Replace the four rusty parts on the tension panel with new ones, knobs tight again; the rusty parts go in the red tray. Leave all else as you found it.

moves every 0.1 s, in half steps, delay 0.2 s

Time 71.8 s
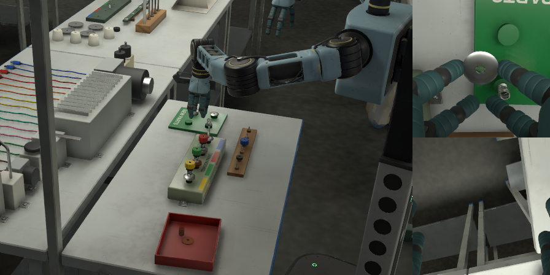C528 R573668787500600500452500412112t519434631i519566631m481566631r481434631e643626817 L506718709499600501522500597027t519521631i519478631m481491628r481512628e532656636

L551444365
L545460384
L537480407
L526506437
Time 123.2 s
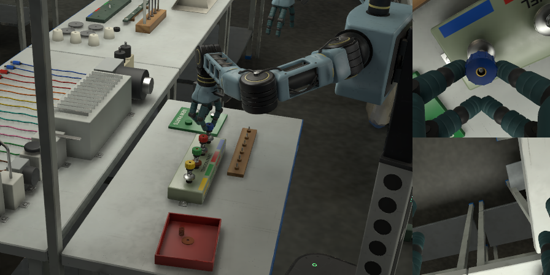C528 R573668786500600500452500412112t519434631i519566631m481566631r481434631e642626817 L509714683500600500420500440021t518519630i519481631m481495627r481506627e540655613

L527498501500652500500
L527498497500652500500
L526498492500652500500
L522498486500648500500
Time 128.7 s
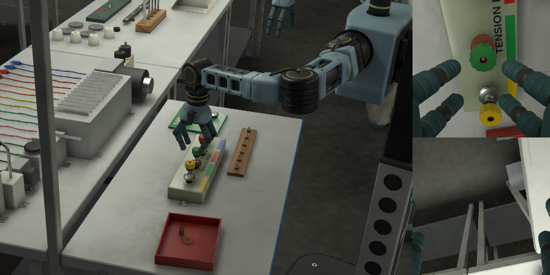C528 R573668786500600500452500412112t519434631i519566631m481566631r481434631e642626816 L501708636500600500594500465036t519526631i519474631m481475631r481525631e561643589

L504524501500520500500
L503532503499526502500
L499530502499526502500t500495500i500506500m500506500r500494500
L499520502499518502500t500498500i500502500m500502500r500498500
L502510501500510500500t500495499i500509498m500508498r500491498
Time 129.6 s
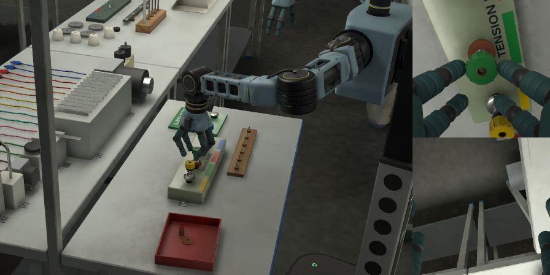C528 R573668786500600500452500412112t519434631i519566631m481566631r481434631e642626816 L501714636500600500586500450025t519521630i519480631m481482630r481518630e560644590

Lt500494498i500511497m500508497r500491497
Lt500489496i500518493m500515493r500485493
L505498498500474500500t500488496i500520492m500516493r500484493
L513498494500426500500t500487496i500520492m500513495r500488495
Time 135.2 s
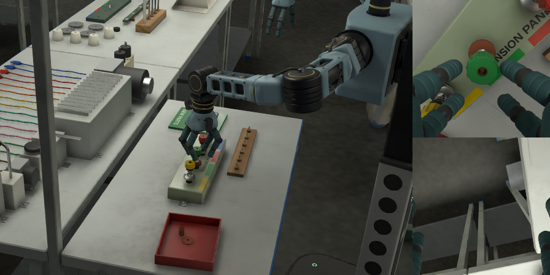C528 R573668786500600500452500412112t519434631i519566631m481566631r481434631e642626816 L504714636500600500596500528033t519524631i519475631m481476631r481524631e563642589

L482498504498630499500t499496500i500505500m500506500r500495500
L490498505499584502500t499501499i500505500m500506500r500495500
L495500502i500501500r500495500
Lt500493498i500505498m500505498r500496498
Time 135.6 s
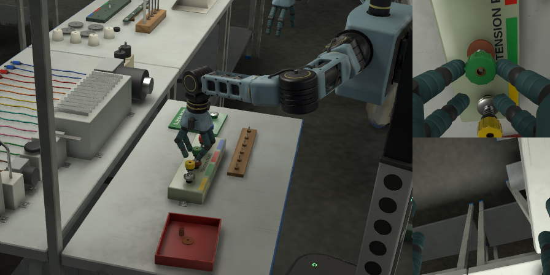C528 R573668786500600500452500412112t519434631i519566631m481566631r481434631e642626816 L501714636500600500589500454025t519520632i519479631m481482631r481519631e561643590

L503498499500502500500t500487497i500511496m500511496r500490496
Lt500483495i500519493m500516492r500484493
Li500520492m500515493
L502498501500492500500m500509495r500491496
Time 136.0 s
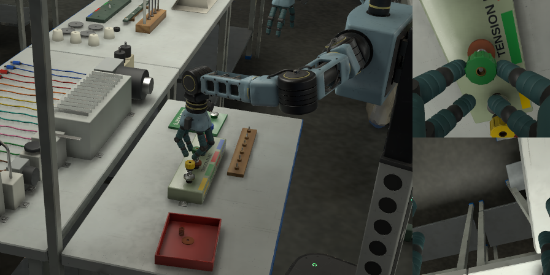C528 R573668786500600500452500412112t519434631i519566631m481566631r481434631e642626816 L501714636500600500586501449022t518518631i519480631m481492628r481510628e561643590

L507498498500450500500m500506497
L516498497500402500500
L522498497500364500500
L525498502500348500500
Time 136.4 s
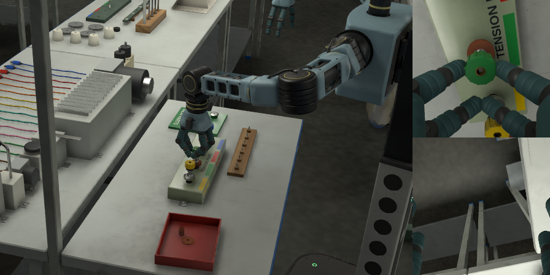C528 R573668786500600500452500412112t519434631i519566631m481566631r481434631e642626816 L502714636500600500595500469022t518518631i519480631m481495627r481507627e561643590

L523498506500344500500
L524498510500342500500
L520498515502340501500
L516498520502340501500
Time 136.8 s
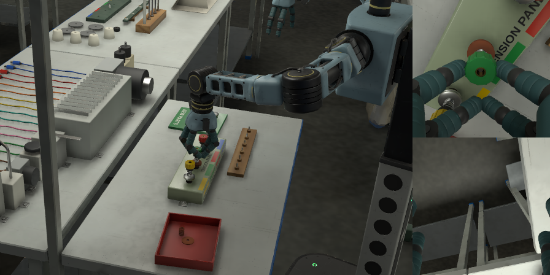C528 R573668786500600500452500412112t519434631i519566631m481566631r481434631e642626816 L506714637500600500585500552022t518518631i519480631m481495627r481507627e563642588

L511498523502340501500
L507498523500342500500
L500498523500342500500
L496498524500342500500
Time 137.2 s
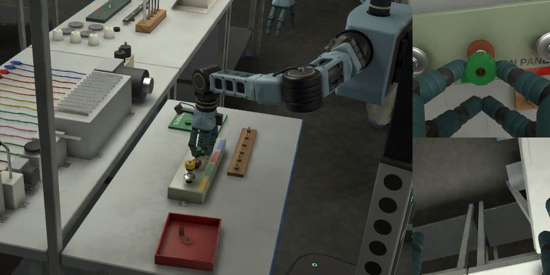C528 R573668786500600500452500412112t519434631i519566631m481566631r481434631e642626816 L508714640500600500512500599022t518518631i519480631m481495627r481507627e562642589

L490496522502342501500
L487496519502342501500
L482498515502342501500i499520492r500495497
L480498510500344500500i499520492
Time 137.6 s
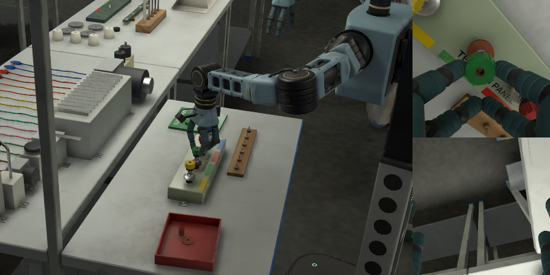C528 R573668786500600500452500412112t519434631i519566631m481566631r481434631e642626816 L506714644500600500429500571022t518518631i519480631m481495627r481507627e560644590

L479498505500344500500t501487495i499520492
L479498499500344500500i498520492m500505498r500495498
L479496495500342500500i498520492
L481496489500342500500i498520492
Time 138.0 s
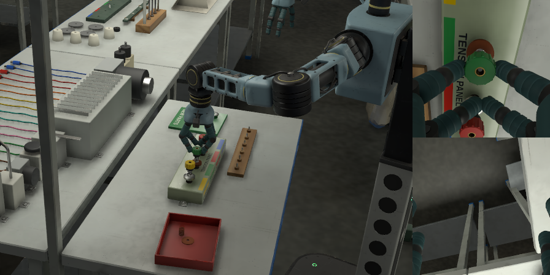C528 R573668786500600500452500412112t519434631i519566631m481566631r481434631e642626816 L502714645500600500401500489022t519518631i519480631m481495627r481507626e557646592

L484496484500344500500i498520492m500506497r500494498
L488496481500344500500i498520492
L493496478500344500500i498520492
L497498478500344500500i498520492
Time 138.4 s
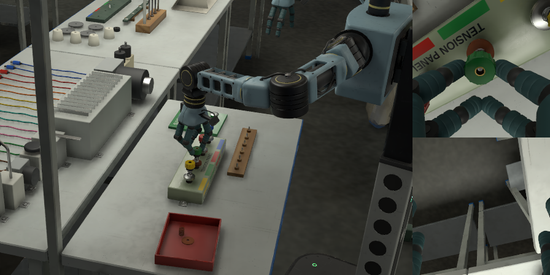C528 R573668786500600500452500412112t519434631i519566631m481566631r481434631e642626816 L499714643500600500446500416022t519518631i519480631m481495627r481507627e557647593

L504498476500342500500i498520492m500505497r500495497
L507496479500352500500t500490497i499515495m500504498r500496498
L507496486500392500500t500497499i500505498m500501499r500499499
L505496493500448500500t500501500i500499500m500499500r500501500
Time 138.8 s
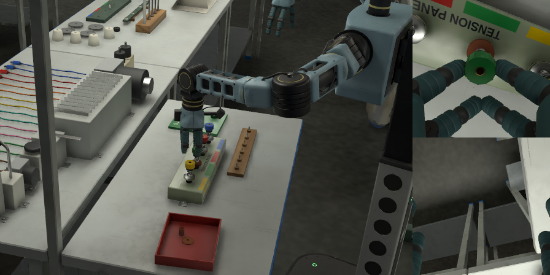C528 R573668786500600500452500412112t519434631i519566631m481566631r481434631e642626816 L499714639500600500532500405022t519518631i519480631m481494627r481507627e558646592

L500498506499526502500t500503500i500497500m500497500r500503500
L497498516499592502500t500504500i500495500m500495501r500505501
L498498523500634500500t500506500i500493500m500487503r500512503
L502498524500650500500t500505499i500497500m500486503r500512503e486508510
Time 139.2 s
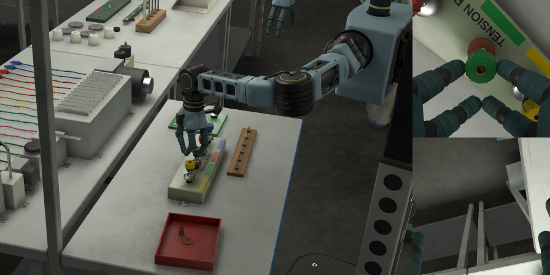C528 R573668786500600500452500412112t519434631i519566631m481566631r481434631e642626816 L499714639499600500535500406028t519522631i519477631m481492627r481510627e558646592

L507498523500656500500t500502500i500501500m500488503r500511503e487504508
L513498524499656502500t500499500i500502500m500492502r500507502e492500506
L516498520499656502500
L522498516499656502500r500503501
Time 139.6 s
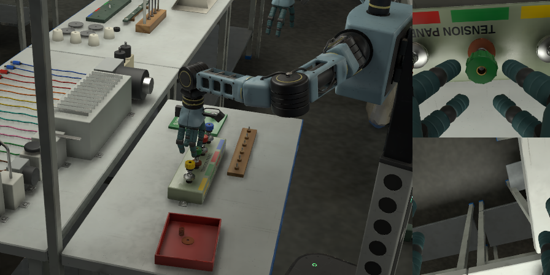C528 R573668786500600500452500412112t519434631i519566631m481566631r481434631e642626816 L499713643500600501451500413034t519526631i519475631m481478630r481522631e557646593

L524500510498656499500r500502500
L527500507498656499500m500499500
L527498501500658500500
L527498497500658500500
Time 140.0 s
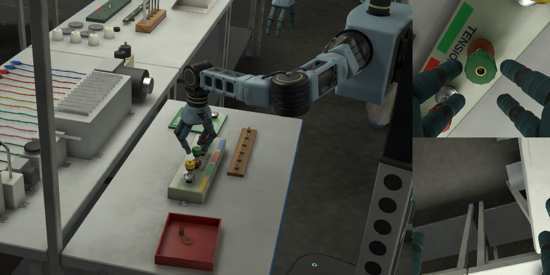C528 R573668786500600500452500412112t519434631i519566631m481566631r481434631e642626816 L502714645500600500401500484033t519524631i519475631m481476631r481524631e557646593

L527498490500656500500
L522500484499656502500
L519500483499656502500
L514498479500656500500
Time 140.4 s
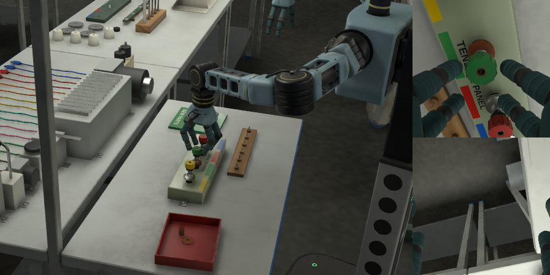C528 R573668786500600500452500412112t519434631i519566631m481566631r481434631e642626816 L506714644500600500426500567033t519524631i519476631m481476631r481525631e560644591

L510498478500656500500
L502498475500656500500
L498498476500658500500
L493498477499658502500
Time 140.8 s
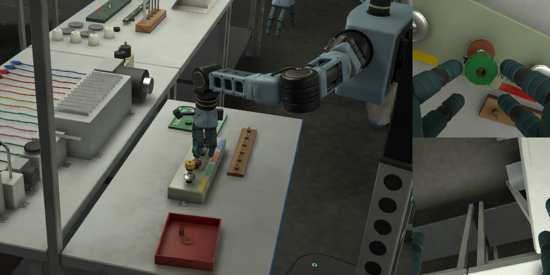C528 R573668786500600500452500412112t519434631i519566631m481566631r481434631e642626816 L508714640500600500506500600033t519524631i519476631m481476631r481525631e562641589

L488498479499658502500
L484498484499656502500
L481498487497656501500
L479498493498656499500t500495500i500505500m500505500r500495500
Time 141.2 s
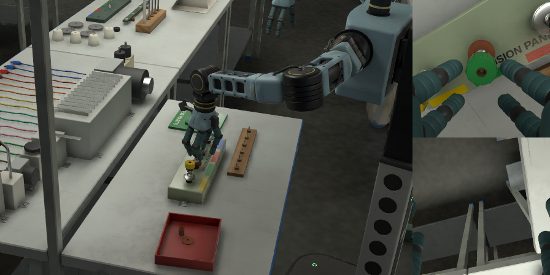C528 R573668786500600500452500412112t519434631i519566631m481566631r481434631e642626816 L506713637499600500582500558033t519524631i519476631m481476631r481525631e563640588

L477500498498658499500
L480500504500648500500t500495500i500505500m500505500
L485498505499608502500t500499500i500505500m500505500r500495500
Li500501500m500505500r500495500
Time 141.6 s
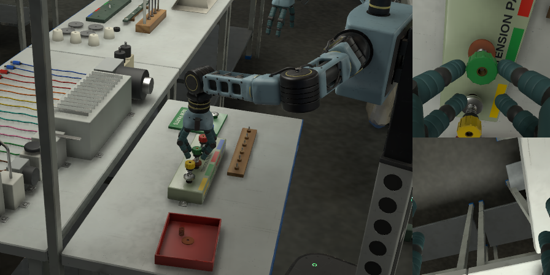C528 R573668786500600500452500412112t519434631i519566631m481566631r481434631e642626816 L502714636500600500596500473026t519521632i519479631m481480631r481520631e561643590

Lt500498500i500501500m500501500r500499500
L502498501500506500500t499492498i500508498m500506498r500494498
Lt499487496i500516494m500513495r500487495
Lt500485494i500521491m500517492r500483492
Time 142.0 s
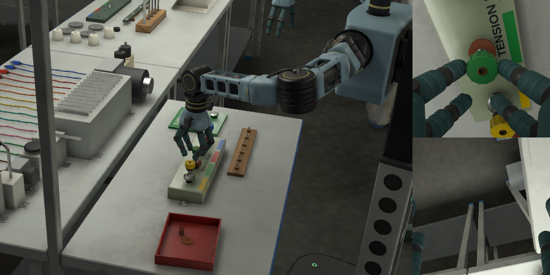C528 R573668786500600500452500412112t519434631i519566631m481566631r481434631e642626816 L501713636499600500586500449024t519520632i519480631m481484631r481517631e560643590

Lm500513494r500487494
L505498498500472500500t500485494i500521491m500509496r500492496
L512498496500426500500t500485495i500521492m500507497
L521498495500382500500
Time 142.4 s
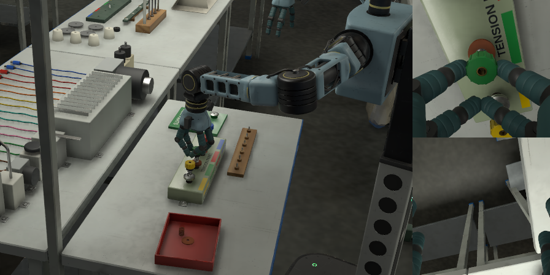C528 R573668786500600500452500412112t519434631i519566631m481566631r481434631e642626816 L501714636500600500587500452021t519519631i519482631m481494626r481506626e560643590

L524498498500356500500
L527498503500346500500
L525498509502344501500
L523498514502342501500
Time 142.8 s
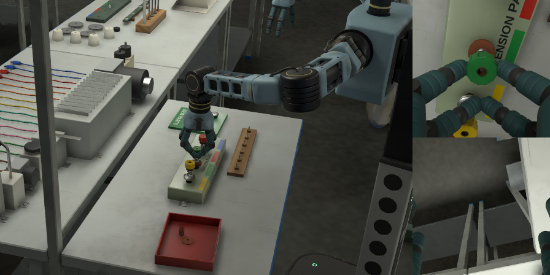C528 R573668786500600500452500412112t519434631i519566631m481566631r481434631e642626816 L504714636500600500598500522021t519519631i519482631m481494627r481506626e562641589

L519498517502342501500
L516498522500342500500
L509498522501344498500
L504498525502344501500
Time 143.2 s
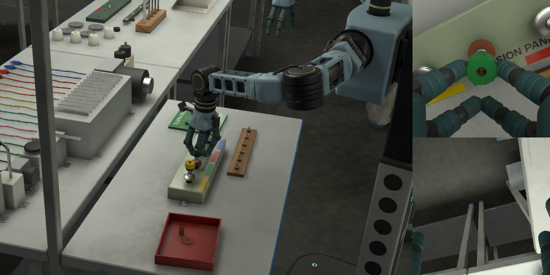C528 R573668786500600500452500412112t519434631i519566631m481566631r481434631e642626816 L507714638499600500543500590021t519519631i519481631m481494627r481506626e563640589

L498498525502344501500
L494498523502342501500
L488498521500342500500
L483498517500342500500
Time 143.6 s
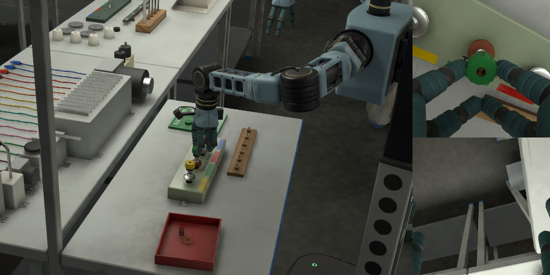C528 R573668786500600500452500412112t519434631i519566631m481566631r481434631e642626816 L507713642500600500457500590021t519519631i519481631m481494627r481506626e561642590

L481498512500344500500
L478498507502344501500
L478498503502344501500
L478498497502344501500
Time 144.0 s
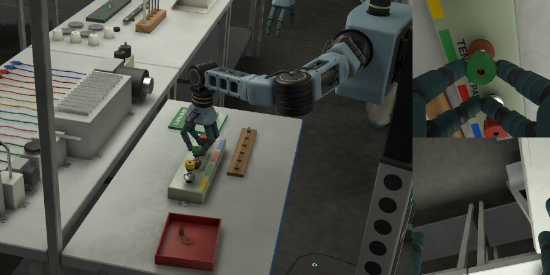C528 R573668786500600500452500412112t519434631i519566631m481566631r481434631e642626816 L504713645500600500403500523021t519518631i519481631m481494627r481506626e558646592

L479498493500344500500
L481498487500344500500
L485498482500344500500
L488498479500342500500t500487495i499521491r500494497
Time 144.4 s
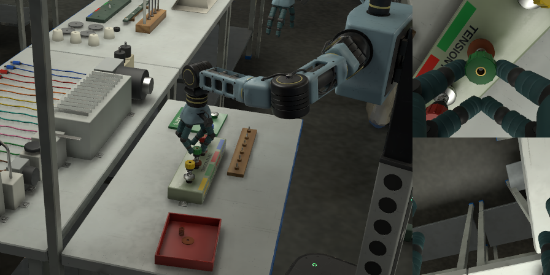C528 R573668786500600500452500412112t519434631i519566631m481566631r481434631e642626816 L501713644500600500415500447021t519518631i519481631m481494627r481506626e557647593

L493498477500342500500
L500498477500344500500
L504498476500344500500
L507498479500370500500t500493498i499511497m500503499r500497499
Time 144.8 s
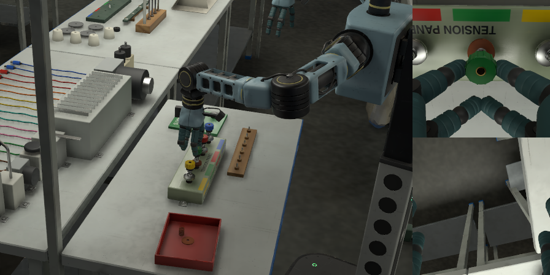C528 R573668786500600500452500412112t519434631i519566631m481566631r481434631e642626816 L498713640500600500500500400021t519518631i519481631m481494627r481506626e558647592

L506498487500418500500t500499500i500499500m500501500r500499500
L503498499500488500500t500502500i500497500m500498500r500502500
L499498510500562500500t500504500i500496500m500496500r500504500
L495498520499616502500t500506499i500494499m500489501r500510501
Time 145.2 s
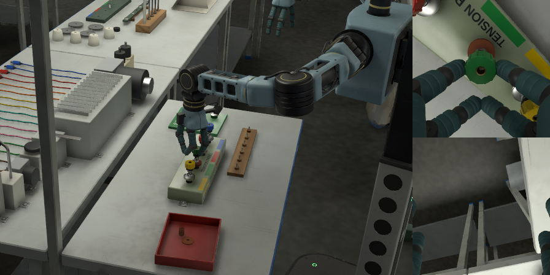C528 R573668786500600500452500412112t519434631i519566631m481566631r481434631e642626816 L499713638500600500552500414025t519520631i519479632m481493627r481507627e559645591

L498498523499644502500t500506500i500496500m500487503r500512503
L504500525497654501500t500502500i500498500m500488503r500512503e487508508
L510498525497656501500m500491503r500509503
L516498522498656499500i500501500r500506502
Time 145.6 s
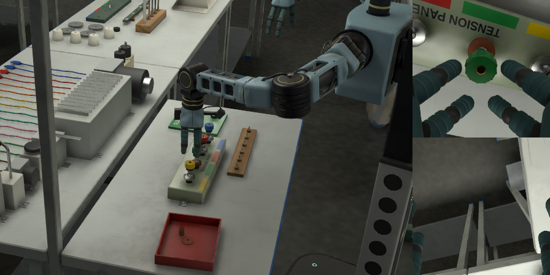C528 R573668786500600500452500412112t519434631i519566631m481566631r481434631e642626816 L498713641500600500482500402035t519526631i519475631m481482629r481518629e557647593

L519498517500656500500m500496501
L523498514500656500500
L525498509500656500500
L526498505500656500500r500501500
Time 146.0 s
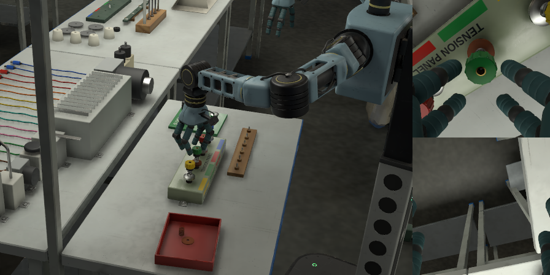C528 R573668786500600500452500412112t519434631i519566631m481566631r481434631e642626817 L501713644500600500412500452034t519525631i519475631m481476631r481523631e557647593

L528500499500658500500
L527500495500658500500
L525498488499656502500
L520498484499656502500
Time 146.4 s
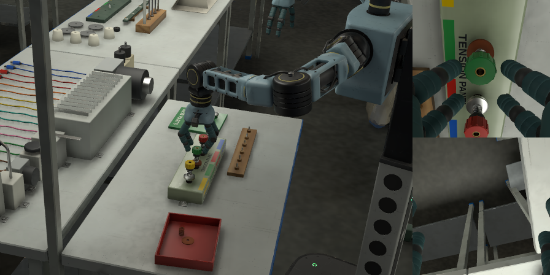C528 R573668786500600500452500412112t519434631i519566631m481566631r481434631e642626817 L505713645500600500408500539034t519525631i519475631m481476631r481524631e559645591

L516498478500656500500
L512498477500656500500
L507498475500656500500
L502500475500656500500
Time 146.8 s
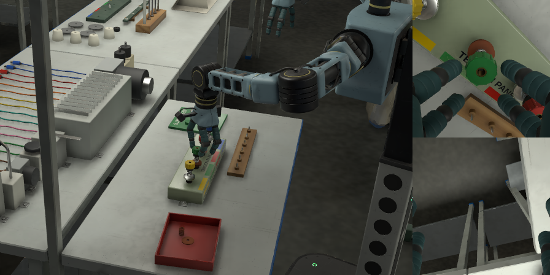C528 R573668786500600500452500412112t519434631i519566631m481566631r481434631e642626816 L507713642500600500473500596034t519525631i519475631m481476631r481524631e562641589

L495500477499658502500
L488498479499658502500
L485498482499658502500
L482498485498656499500
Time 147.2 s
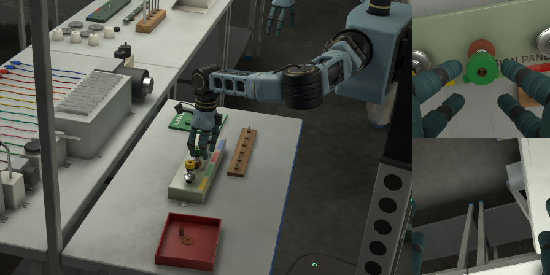C528 R573668786500600500452500412112t519434631i519566631m481566631r481434631e642626816 L507713638500600501558500581034t519525631i519475631m481476631r481524631e563640588

L480498491498656499500
L478498497499656502500t500495500i500506500m500505500r500495500
L478498501499656502500
L484498503499630502500t500495500r500495500
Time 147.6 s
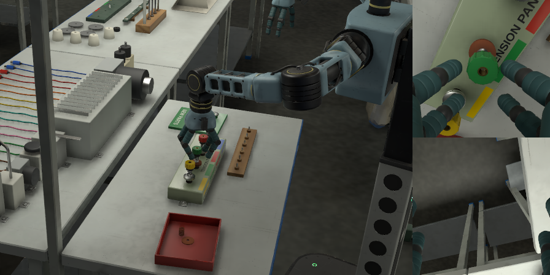C528 R573668786500600500452500412112t519434631i519566631m481566631r481434631e642626816 L503713636500600500600500505032t519524631i519476631m481476631r481524631e562641589

L490498503500582500500t499500500i500506500m500505500r500495500
L497500503500538500500t500501500i500501500m500505500r500495500
Lt500497499i500505498m500503499r500497499
Lt500491498i500512496m500509497r500491497
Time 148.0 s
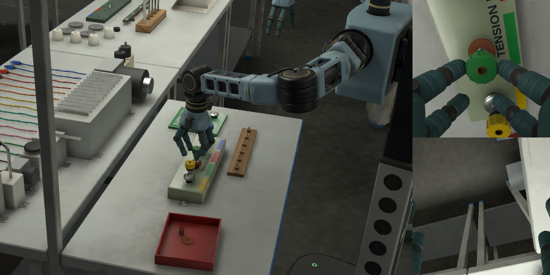C528 R573668786500600500452500412112t519434631i519566631m481566631r481434631e642626817 L501713636500600501587500450025t518522631i519480632m481482631r481518631e560643590

Lt500486495i500519492m500515493r500485493
L504498499500492500500t500486495i500520491m500515493r500484493
L510498497500454500500t500486495i500522491m500512495
L518496498500410500500m500507497r500493497
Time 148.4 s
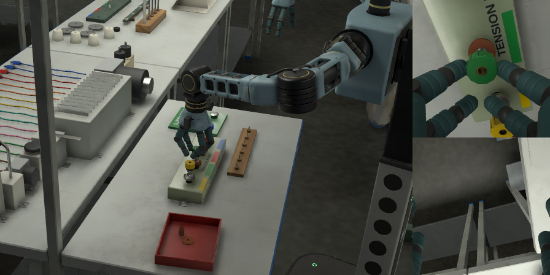C528 R573668786500600500452500412112t519434631i519566631m481566631r481434631e642626817 L501714636500600500587500450022t518519631i519481631m481494626r481506627e560643590

L524496498500376500500i500521492
L525496500500360500500
L526496505500356500500
L524496510500354500500
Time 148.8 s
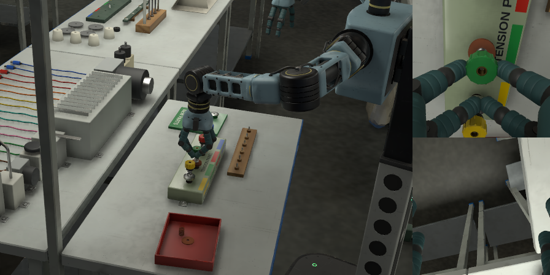C528 R573668786500600500452500412112t519434631i519566631m481566631r481434631e642626816 L503713636500600500600500507022t518519631i519481631m481494627r481506627e562640589

L523498514502354501500
L519498517502354501500
L514498520502354501500
L509496522501354498500
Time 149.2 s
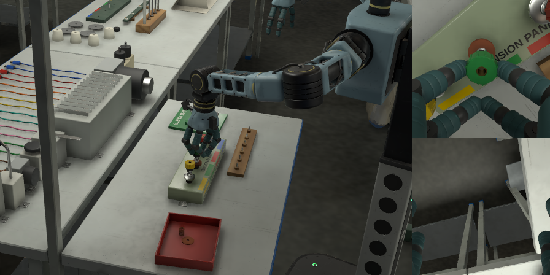C528 R573668786500600500452500412112t519434631i519566631m481566631r481434631e642626816 L507713637499600500562500578021t518519631i519482631m481494627r481506627e563639588

L504496525501354498500
L500498523500354500500
L494498523502354501500
L491498520501354503500
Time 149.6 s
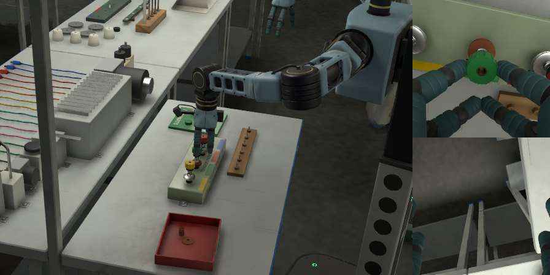C528 R573668786500600500452500412112t519434631i519566631m481566631r481434631e642626817 L508713641500600500484500599022t518519631i519481631m481494627r481506627e562641589

L487496519502354501500
L483496513500356500500
L482498510500356500500
L479498505500354500500
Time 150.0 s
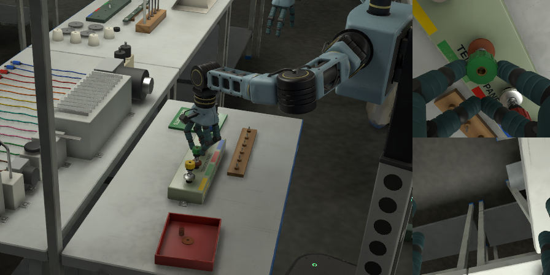C528 R573668786500600500452500412112t519434631i519566631m481566631r481434631e642626816 L506713644500600500416500554022t518519631i519481631m481494627r481506627e559644591

L478496501500354500500
L479496495500354500500
L480496491499354502500
L484498486499354502500
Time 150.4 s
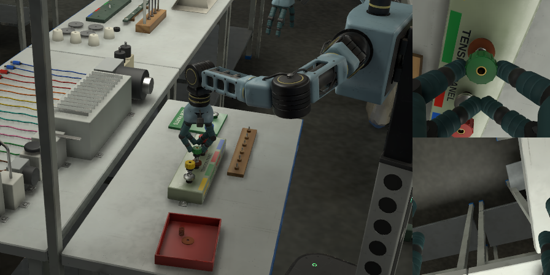C528 R573668786500600500452500412112t519434631i519566631m481566631r481434631e642626817 L502713645500600500403500474022t518519631i519481631m481494627r481506627e557648593

L487498483500354500500
L490496480500356500500
L495496479500356500500
L500496477500356500500
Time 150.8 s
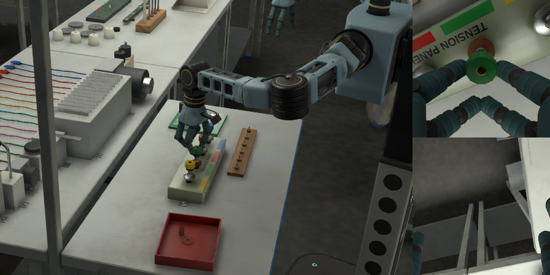C528 R573668786500600500452500412112t519434631i519566631m481566631r481434631e642626817 L499713643500600500454500411022t518519631i519481631m481494627r481506627e557648593

L506496477500354500500
L510496478500362500500t500490497i500517494m500505498r500495498
L509498486500400500500t500497499i500506498m500502499r500498499
L506496494500452500500t500501500i500499500m500499500r500501500
